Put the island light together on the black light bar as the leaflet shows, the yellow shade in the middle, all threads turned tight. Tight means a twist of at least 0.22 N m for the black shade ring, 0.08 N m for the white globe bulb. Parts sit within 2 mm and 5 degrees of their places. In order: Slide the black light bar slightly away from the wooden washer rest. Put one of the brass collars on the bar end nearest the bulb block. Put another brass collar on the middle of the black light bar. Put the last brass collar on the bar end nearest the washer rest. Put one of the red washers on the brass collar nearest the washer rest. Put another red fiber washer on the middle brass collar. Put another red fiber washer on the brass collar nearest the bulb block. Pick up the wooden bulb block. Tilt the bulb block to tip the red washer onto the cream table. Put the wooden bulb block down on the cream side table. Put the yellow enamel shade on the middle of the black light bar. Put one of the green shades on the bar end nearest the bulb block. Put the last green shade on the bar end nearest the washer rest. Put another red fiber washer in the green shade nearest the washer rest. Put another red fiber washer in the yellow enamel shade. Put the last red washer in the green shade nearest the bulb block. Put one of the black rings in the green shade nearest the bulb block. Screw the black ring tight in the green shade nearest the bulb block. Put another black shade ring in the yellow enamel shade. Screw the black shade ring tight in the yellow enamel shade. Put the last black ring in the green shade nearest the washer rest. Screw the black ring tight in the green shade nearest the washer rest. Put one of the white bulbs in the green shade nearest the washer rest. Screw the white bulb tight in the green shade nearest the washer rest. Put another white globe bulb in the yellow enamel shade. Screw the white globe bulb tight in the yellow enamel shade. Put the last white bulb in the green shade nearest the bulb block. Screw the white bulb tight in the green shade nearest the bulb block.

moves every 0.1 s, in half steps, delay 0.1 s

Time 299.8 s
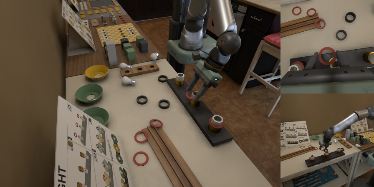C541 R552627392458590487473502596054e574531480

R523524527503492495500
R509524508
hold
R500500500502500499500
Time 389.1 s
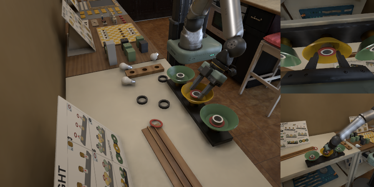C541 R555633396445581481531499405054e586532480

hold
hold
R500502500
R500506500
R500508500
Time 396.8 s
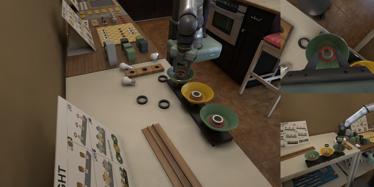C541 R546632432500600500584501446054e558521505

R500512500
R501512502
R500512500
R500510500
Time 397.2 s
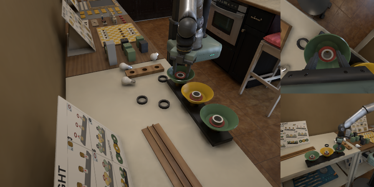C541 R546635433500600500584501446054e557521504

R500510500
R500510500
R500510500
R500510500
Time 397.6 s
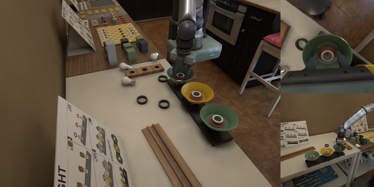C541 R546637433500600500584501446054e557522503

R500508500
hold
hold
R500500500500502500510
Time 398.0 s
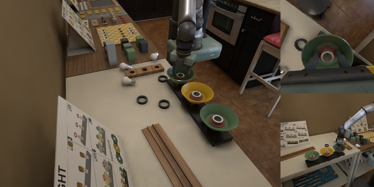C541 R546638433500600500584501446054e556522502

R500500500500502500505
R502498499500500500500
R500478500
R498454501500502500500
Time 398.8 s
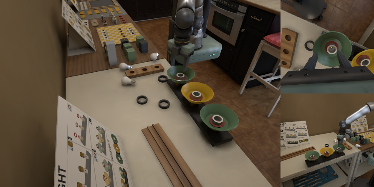C541 R540623438499600500559500420059e562517512

R448492547500584500500
R455500543500584500500
R461516537500586500500
R469530528500586500500
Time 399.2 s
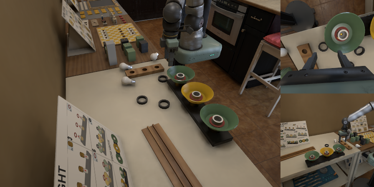C541 R530624448500600500497500400063e564516516

R479548519500584500500
R486562510500580500500
R495562506500566500500
R499552502500548500500e480512475
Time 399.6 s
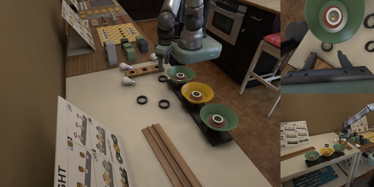C541 R526636450500600500441500419063e560518510

R500532500498526501500e485508486
R500512500498510501500e494504495
hold
hold
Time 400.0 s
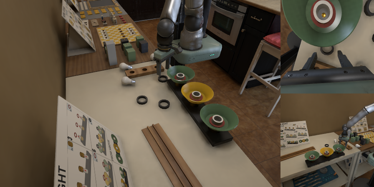C541 R526640451500600500431500427063e558519508

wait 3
R499498498
hold
R500500500
hold
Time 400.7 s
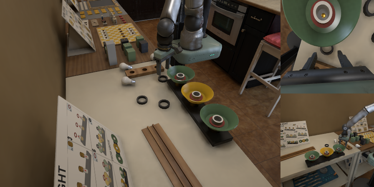C541 R526640450500600499432500427063e558519508

hold
R501516502491512492500
R501534502483522484500
R501544502482526481500
R501544502482524482500
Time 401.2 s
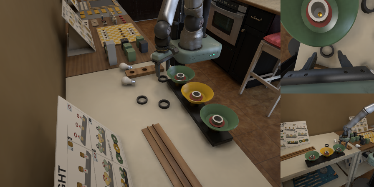C541 R527646451509599489422500437063e553521509

R501536502489514491500
R500524500497504497484
R503512497
R500504500
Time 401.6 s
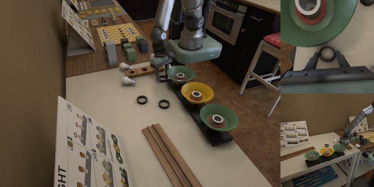C541 R527652451512598484419501442051e548523508

hold
hold
R500504500500500500493
R500504500500500500504
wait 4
R500476500
R500448500
R501420502
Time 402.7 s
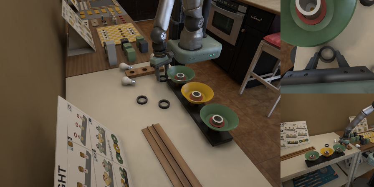C541 R527648451512598484419501442052e552521511

R502404499500498500500
R506402494501488502500
R513414488503472503500
R524446476503448503500
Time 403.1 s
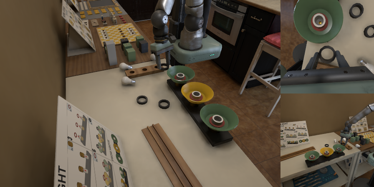C541 R528628450512598484423499436052e563515519

R537478464503426503500
R546500452505416503500e473514466
R549510449504414501500
R550514451501416498500
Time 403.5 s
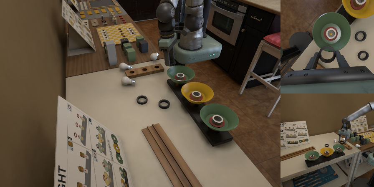C541 R536623441515599496470501405052e559518512

R549518454500420494500
R532526469500436494500
R516532485499456496500
R506520494499478498500
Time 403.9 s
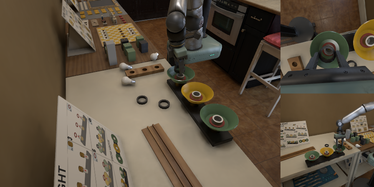C541 R545628433519598506524501403052e553523503

hold
hold
hold
R500502500
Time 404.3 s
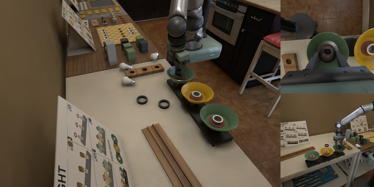C541 R545630432519598507530501405052e553524502

R502508499
R502510499
R500510500
R501510502
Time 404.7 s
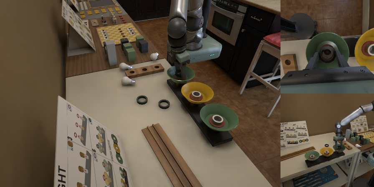C541 R546631432519598507530501405052e552524502

R501510502
R500510500
R500510500
R500508500
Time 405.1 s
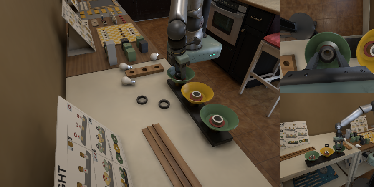C541 R546634432519598507530501405052e551525501

hold
hold
R500502500500498500513
hold
R500502500500500500500
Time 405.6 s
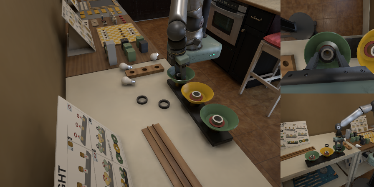C541 R546634432519598507531501405064e551525500

hold
R500500500499500502500
R500500500495500512500
R501502502492500521500
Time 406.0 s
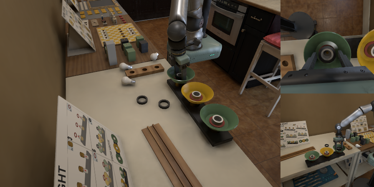C541 R546634432515599505530501405065e553524501

R500502500491500524500
R499502498492500521500
R500500500495500512500
hold
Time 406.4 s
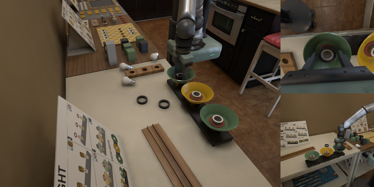C541 R546635432501600500531500405065e559521503

hold
hold
R500500500500500500483
hold
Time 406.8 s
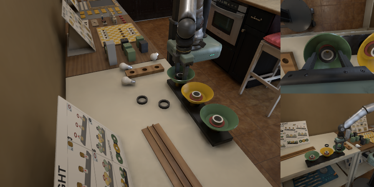C541 R546635432501600500531499405052e559521503

R500500500500500500493
hold
R500502500500514500500
R500502500500552500504e504500499
R500502500500584500500
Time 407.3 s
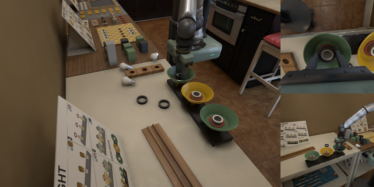C541 R546635432501600500521500402052e560521503

R500502500500598500500
R500502500502600499500
R500502500502600499500
R500502500502600499500
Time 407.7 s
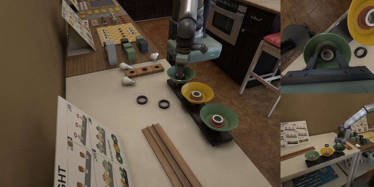C541 R546635432500600500449500414052e564521502

R500502500502600499500e511500495
R500502500502600499500
R500502500501600498500
R500502500501586498500
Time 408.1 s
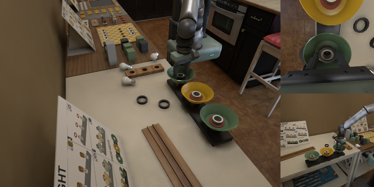C541 R546635432500600500403500475052e567521501

R500502500501548498500
hold
hold
R500502500501500498510
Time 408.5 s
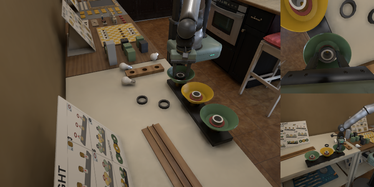C541 R546635432500600500400500505052e569521500

R500502500501500498508
hold
hold
R502498499500498500500
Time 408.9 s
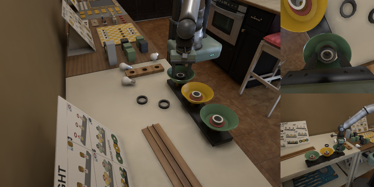C541 R546635432501600500400501506060e568521500

R502500499500466500500
R501500502500422500500
R499500502500398500500e478500509
R500500500498392501500
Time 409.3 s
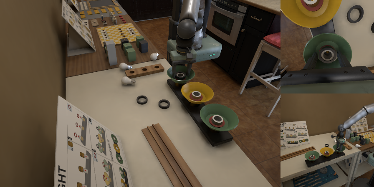C541 R546635432500600500406500467060e566521501

R500500500498392501500
R500500500500392500500
R500500500500392500500
R500500500500392500500e477502507
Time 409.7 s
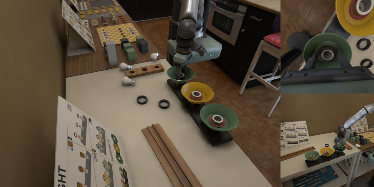C541 R546635432500600500462500407060e562521502

R500500500500392500500
R498500501500394500500
R500500500500394500500
R500500500500392500500e473504508
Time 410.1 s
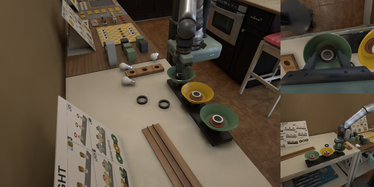C541 R546635432500600500543500410060e558521504

R498500501500392500500
R498500501500392500500
R500500500498392501500
R499500498498394501500e469508507
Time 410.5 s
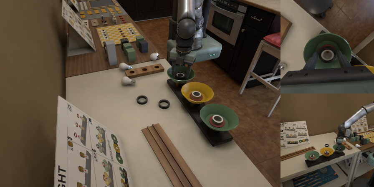C541 R546635432500600500596500472060e552522505

R500500500500394500500
R500502500500392500500
R500500500500392500500
R500500500500392500500e463516509
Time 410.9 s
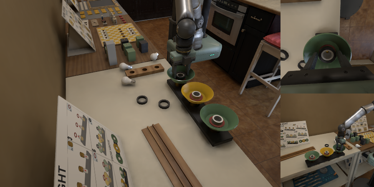C541 R546635432501600499585500553060e545525507

R500500500500392500500
R500500500498394501500
R501500498498394501500e454520508
R500502500500392500500
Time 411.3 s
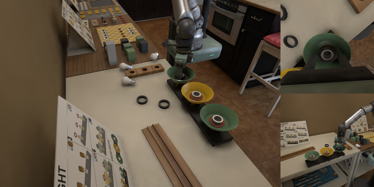C541 R546635432501600499518500598060e535529509

R500502500500392500500
R502500499500392500500
R500500500500392500500e452534506
R500500500498394501500
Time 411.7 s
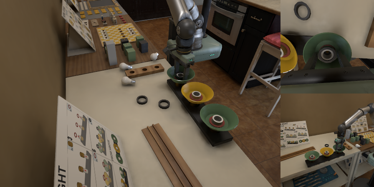C541 R546635432501600500439500579060e525536510

R501500502498392501500
R500502500500394500500e453542502
R500502500500426500500
R500500500500472500500
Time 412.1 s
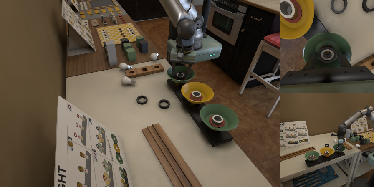C541 R546635432501600500401501511060e516543511

R502500499500494500500
R499500498
R500500500
hold
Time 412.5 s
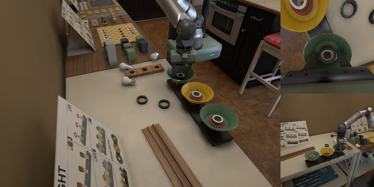C541 R546635432501600500400501505060e516544511

hold
R500500500500502500488
hold
R500500500500500500494
hold
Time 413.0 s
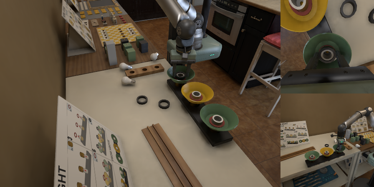C541 R546635432501600500400501505052e516544511

R500500500500514500494
R500500500500556500500
R500500500500592500500
R500500500502606499500e541466496
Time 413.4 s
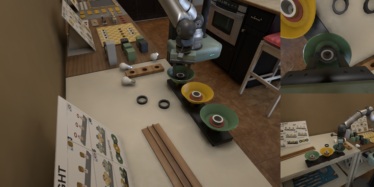C541 R546635432501600500410501544052e521539511

R500500500502608499500
R500500500500606500500
R500500500500606500500
R500500500502608499500
